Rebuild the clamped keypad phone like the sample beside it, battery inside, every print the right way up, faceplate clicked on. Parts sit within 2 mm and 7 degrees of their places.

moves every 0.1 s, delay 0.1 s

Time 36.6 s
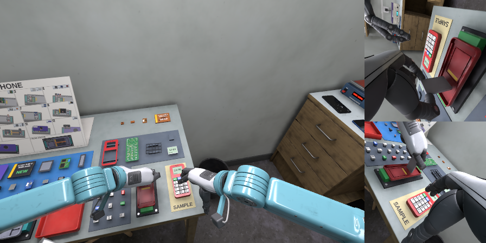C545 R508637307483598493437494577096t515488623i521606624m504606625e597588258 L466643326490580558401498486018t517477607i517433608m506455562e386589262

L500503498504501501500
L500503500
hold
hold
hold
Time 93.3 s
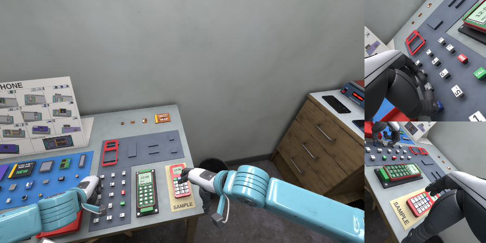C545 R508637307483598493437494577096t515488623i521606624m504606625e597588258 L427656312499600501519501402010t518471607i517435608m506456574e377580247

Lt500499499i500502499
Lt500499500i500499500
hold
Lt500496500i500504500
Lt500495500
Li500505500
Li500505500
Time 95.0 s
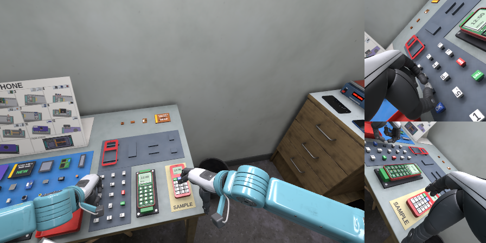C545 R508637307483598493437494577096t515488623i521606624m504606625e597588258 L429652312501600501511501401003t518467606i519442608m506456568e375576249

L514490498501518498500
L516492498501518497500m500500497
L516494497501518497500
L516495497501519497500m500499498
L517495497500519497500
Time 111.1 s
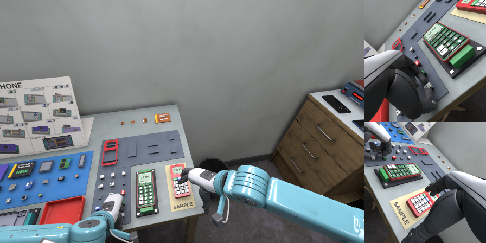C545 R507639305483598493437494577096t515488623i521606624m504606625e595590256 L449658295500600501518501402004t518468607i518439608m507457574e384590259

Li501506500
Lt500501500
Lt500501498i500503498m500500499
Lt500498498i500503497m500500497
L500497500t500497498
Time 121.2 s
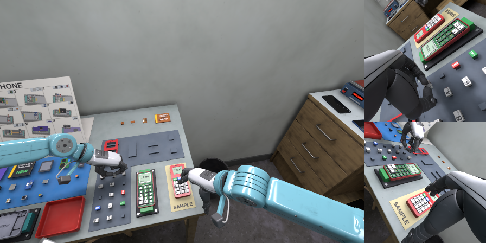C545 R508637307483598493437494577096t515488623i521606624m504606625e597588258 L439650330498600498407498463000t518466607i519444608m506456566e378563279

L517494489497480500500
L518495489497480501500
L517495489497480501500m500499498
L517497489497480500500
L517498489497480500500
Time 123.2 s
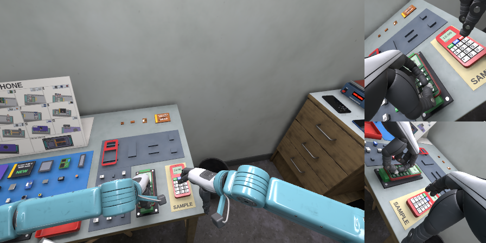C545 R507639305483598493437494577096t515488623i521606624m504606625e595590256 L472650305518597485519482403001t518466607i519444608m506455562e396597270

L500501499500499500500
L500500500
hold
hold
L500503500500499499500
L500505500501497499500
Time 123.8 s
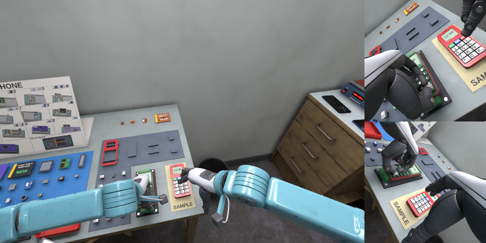C545 R507639305483598493437494577096t515488623i521606624m504606625e595590256 L472651305519597486521482404001t518466607i519444608m506455562e397598269

L500505500501498499500
L500504500
L499502501
hold
L499500500
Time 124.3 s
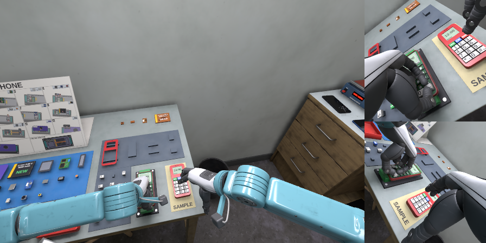C545 R507639305483598493437494577096t515488623i521606624m504606625e595590256 L472653306520597487523483404001t518466607i519444608m506455562e397599268

L499501500
hold
hold
hold
Lt501495498i501504498
Lt500498499i500502499
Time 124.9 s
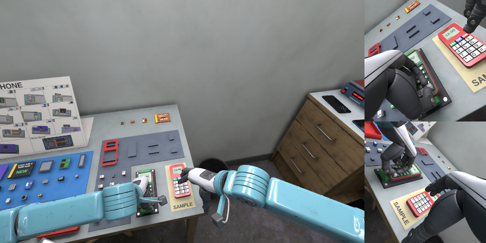C545 R507639305483598493437494577096t515488623i521606624m504606625e595590256 L471653306520597487523483404001t518466607i519444608m506455562e397599268

Lt500501500i500499500
Lt500502500
Lt500503500i500497500
Lt500502500i499495500m500501504
Lt500499500i499496500m500501506
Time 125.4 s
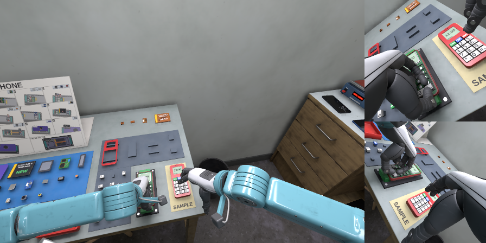C545 R507639305483598493437494577096t515488623i521606624m504606625e595590256 L471653306520597487523483404003t518467606i519443608m506455562e397599268

Lt500499500m500500506
L500499500m500500506
L500496500m500500506
L497493501m500501504
L489489503501500501500m500500502
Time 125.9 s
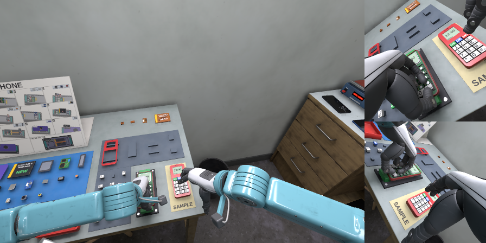C545 R507639305483598493437494577096t515488623i521606624m504606625e595590256 L471653306520597487523483404004t518467606i518439608m506456571e397599268

L480486505502500502500m500500501
L470488507502501504500m500500501e476476504
L463492510502501504500
L459496511503501504500
L458498511503501504500
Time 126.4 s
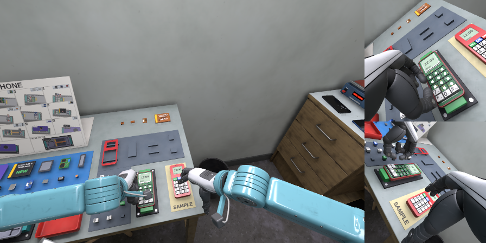C545 R507639305483598493437494577096t515488623i521606624m504606625e595590256 L459647309515598490523487404004t518467606i518439608m506457574e387589269

L458501511503501505500
L459503511503501505500
L459505511503501505500
L460506510503501504500
L464507509504501504500
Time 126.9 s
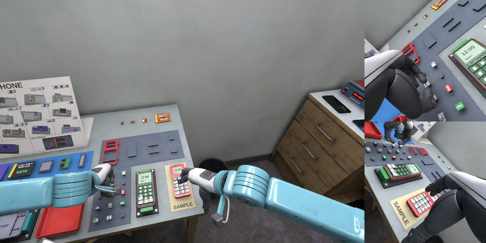C545 R507639305483598493437494577096t515488623i521606624m504606625e595590256 L437648315507600495522494403004t518467606i518439608m506457574e375572267

L470508507504501504500
L481507505503501504500
L490506502502501503500
L497503500501501502500
L499501500
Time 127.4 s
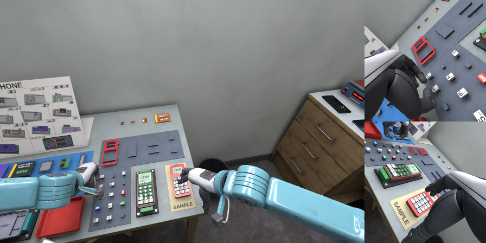C545 R507639305483598493437494577096t515488623i521606624m504606625e595590256 L424651318501600501520500402004t518467606i518439608m506457574e372564266

hold
hold
L501503502t500501500i500499500
L502507502
L501508502
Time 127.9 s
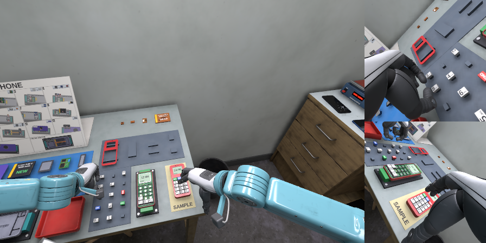C545 R507639305483598493437494577096t515488623i521606624m504606625e595590256 L423652319500600501519501402005t518467606i518438608m506457574e372565266

L501508502500501500500t500501500
L501508502
L501508501
L500507501
L500506500
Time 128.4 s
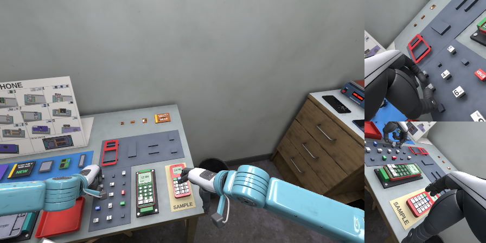C545 R507639305483598493437494577096t515488623i521606624m504606625e595590256 L424657320500600501518501402006t517468606i518438608m506457574e373569266

hold
hold
hold
Lt500495500i500506500
hold
Li501506500
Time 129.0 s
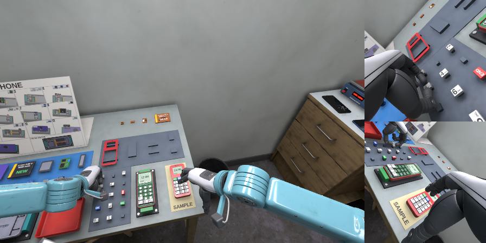C545 R507639305483598493437494577096t515488623i521606624m504606625e595590256 L424658319500600501518501402002t517466606i518441608m506457574e374571265

Li501506499
Lt500502499i500502498
Lt501499498i501504497m500500498
Lt501495497i501504497m500500497
Lm500500497
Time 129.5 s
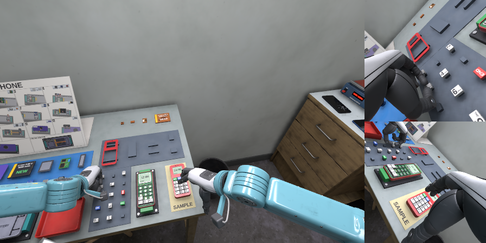C545 R507639305483598493437494577096t515488623i521606624m504606625e595590256 L424658319500600501518501402001t518466606i519445607m506457573e374571265

L500498500t501493497i501505498m500500497
L501494500m500500497
L505489499499500500500i501506498m500500497
L513483497498500501500m500500497
L525480494497499501500e506507508
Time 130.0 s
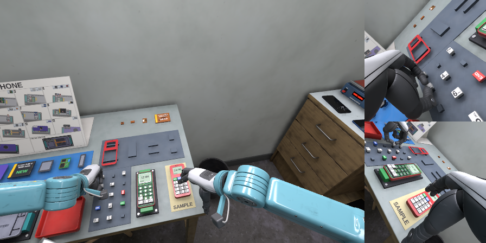C545 R507639305483598493437494577096t515488623i521606624m504606625e595590256 L425655319500600500518500402000t518466607i519444609m507457568e374569266

L538481491496499501500m500500497
L547486488495499502500
L551491486495499502500
L551496486495498501500m500499498
L551501487495498501500
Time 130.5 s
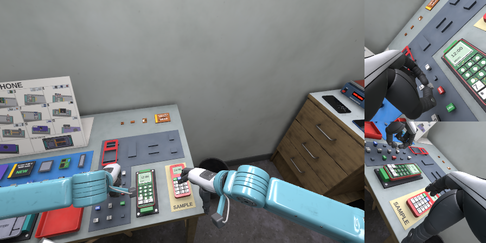C545 R507639305483598493437494577096t515488623i521606624m504606625e595590256 L447647313497600492521493402000t518466607i519445609m507456565e382583269

L545505489494499502500e544536510
L536507491495499502500e537525510
L524507494496499501500
L513507497496499501500
L505505499497499501500
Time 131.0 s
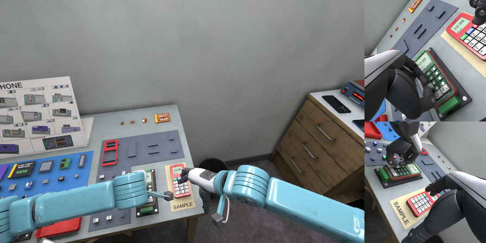C545 R507639305483598493437494577096t515488623i521606624m504606625e595590256 L466650308494598483524484404001t518466607i519445609m507456563e404601274

L501502500498499500500
hold
hold
hold
L499502500502499494500
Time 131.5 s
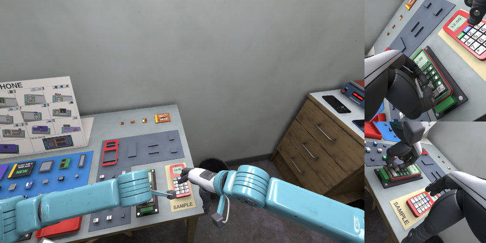C545 R507639305483598493437494577096t515488623i521606624m504606625e595590256 L467651308495598481524483405001t518466607i519445609m507456563e404601274

L498504500504498488500
L498504499505498486500
L498503499504499487500
L499503500503499492500
L500503500
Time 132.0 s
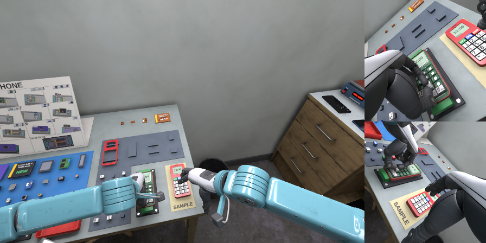C545 R507639305483598493437494577096t515488623i521606624m504606625e596590256 L467652308514598487524484404001t518466607i519445609m507456563e396598269

L501502501500500499500
hold
hold
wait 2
Lt500497498i500503498
L500501500t500501500i500501500
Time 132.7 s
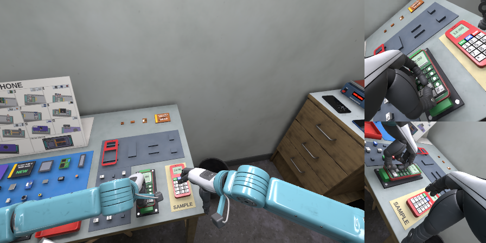C545 R507639305483598493437494577096t515488623i521606624m504606625e595590256 L467653308516598487523484404001t518466607i519445609m507456563e395598268

Li500499500
Lt500502500i500498500
Lt500503500i500496500m500500501
Lt500501500i499495500m500501505
Lt500499500i499496499m500502507
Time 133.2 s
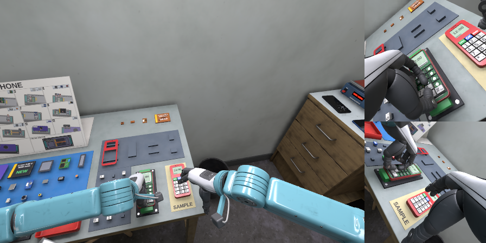C545 R507639305483598493437494577096t515488623i521606624m504606625e595590256 L467653308515598487523484404005t518468607i519442609m507456564e395598268

Li499498499m500501507
L500498500m500500506
L499495500
L494490497501500501500
L486486493502500502500
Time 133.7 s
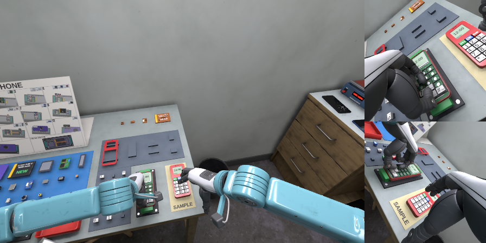C545 R507639305483598493437494577096t515488623i521606624m504606625e595590256 L466651308515598488523485404004t518467607i518439608m507457573e394597268

L475487488502501503500
L466491484503502503500
L461496481503502504500
L459499481503501504500
L459503481503501504500e472458494
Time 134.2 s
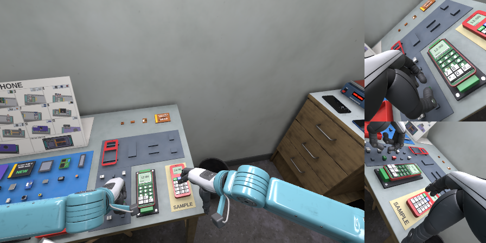C545 R507639305483598493437494577096t515488623i521606624m504606625e595590256 L451647300509599492522490403004t518467607i518439608m507457573e383586264

L460505481504502504500
L463507482504502504500
L468508484503501504500
L477508489503501504500
L487507494503501503500
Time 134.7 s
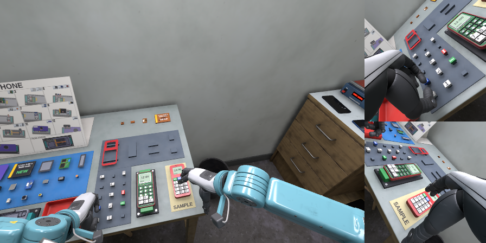C545 R508637307483598493437494577096t515488623i521606624m504606625e597588258 L432649293502600499520499402004t518467607i518439608m507457573e372565263

L494505497502501502500
hold
hold
hold
L501503501t500501500i500499500
L501506502
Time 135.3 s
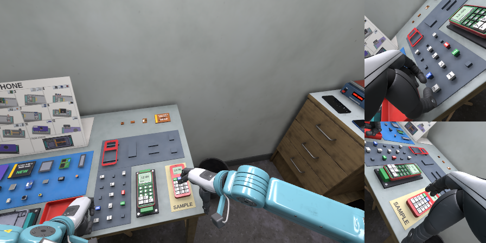C545 R508637307483598493437494577096t515488623i521606624m504606625e597588258 L430650292500600501519501402004t518467607i518439608m507457573e372565262

L501508502
L501508502t500501500
L501508502m500500501
L501508501
L500507500
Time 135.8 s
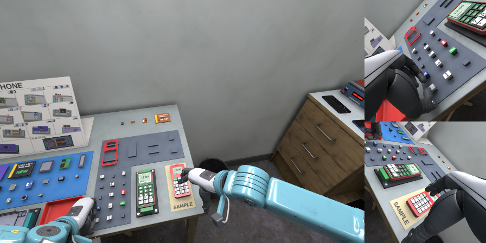C545 R508637307483598493437494577096t515488623i521606624m504606625e597588258 L431654293500600501519501402006t518468606i518438608m507457574e373568261

L500506500
hold
hold
hold
Lt500495500i501505500
hold
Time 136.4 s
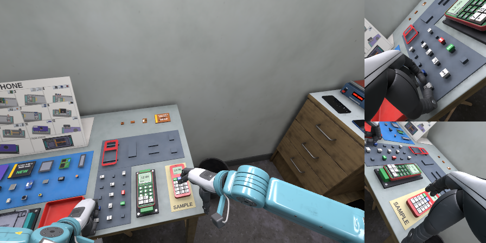C545 R508637307483598493437494577096t515488623i521606624m504606625e597588258 L431657294500600501519501402006t518468606i518438608m507457574e374570260

Li501505500
Li500505500
Lt500503499i500501499
Lt500500498i500503498m500500499
Lt501497497i501504497m500500497
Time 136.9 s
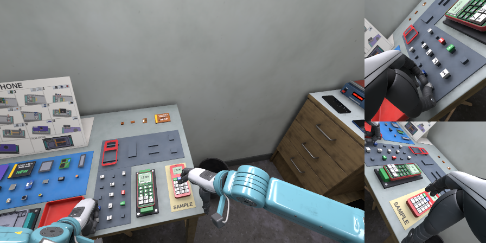C545 R508637307483598493437494577096t515488623i521606624m504606625e597588258 L431657294500600501519501402000t518465607i519443608m507457574e374570260

Lt501495498i501505498
L500498500m500500497
L501495500t500494498i501506498m500500497
L505489502i501506497m500500497
L513483506498499498500m500500497
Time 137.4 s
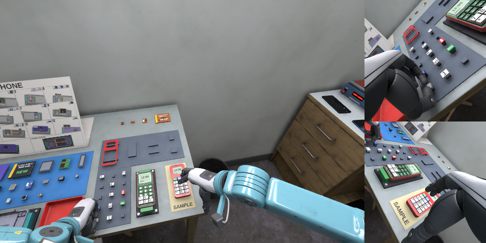C545 R508637307483598493437494577096t515488623i521606624m504606625e597588258 L431655294500600501519501402000t518466606i519444608m507457570e374569261

L524480511497499497500
L537481516496499496500m500500497
L546486519496499495500
L550491521496499495500m500500497
L550497521496499495500e536544514
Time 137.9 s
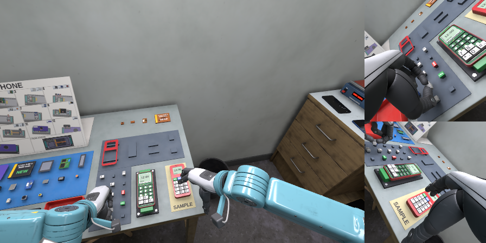C545 R508637307483598493437494577096t515488623i521606624m504606625e597588258 L446647300506600496520495402000t518466607i519444608m507457566e379578263

L549500521496499495500e539539517
L543504518496499496500m500499499e536531515
L534507514497499496500
L522508510497499495500
L511507506497499495500
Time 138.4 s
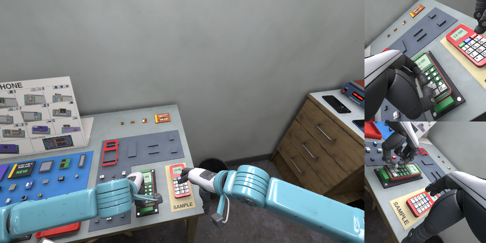C545 R508637307483598493437494577096t515488623i521606624m504606625e597588258 L469648309514598489522486403000t518466607i519444608m507456564e397597270

L503505503498499497500
hold
R500500500
hold
hold
L500503500500498499500
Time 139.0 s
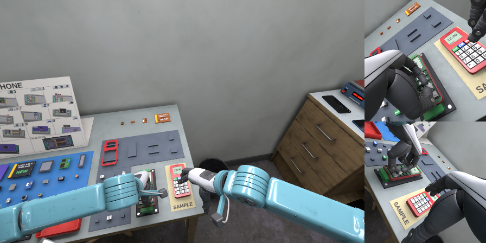C545 R508637307483598493437494577096t515488623i521606624m504606625e597588258 L473650311518597486522482404000t518466607i519444608m507456563e399598271

L500506500500496498500
L500505500500497498500
L500503500
L499502500
L499501501
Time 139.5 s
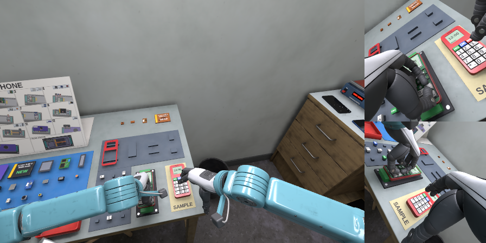C545 R508637307483598493437494577096t515488623i521606624m504606625e597588258 L473652311521597487525481405000t518466607i519444608m507456563e399598269

L499500501
hold
hold
Lt500495497i500505497m500499499
Lt500498499i500502499
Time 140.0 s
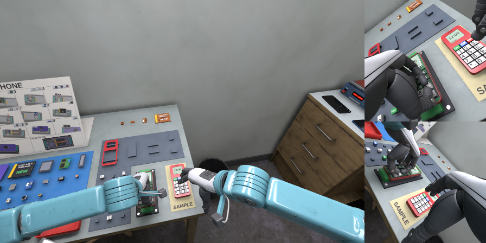C545 R508637307483598493437494577096t515488623i521606624m504606625e597588258 L472652311521597487525481405001t518466607i519444608m507456563e399598269

L500501500t500501500i500499500m500501500
Lt500501500m500501501
Lt500502500i500497500
L500500500t500502500i500495500m500500504
Lt500500499i499496500m500500506
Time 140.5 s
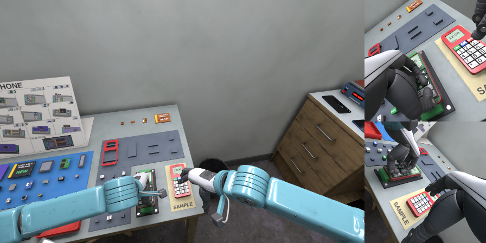C545 R508637307483598493437494577096t515488623i521606624m504606625e597588258 L472652311521597487525482405004t518468607i519442608m507456564e399598269

Lt500499500m500500506
hold
L499497500
L497493501m500500502
L490489503501501501500
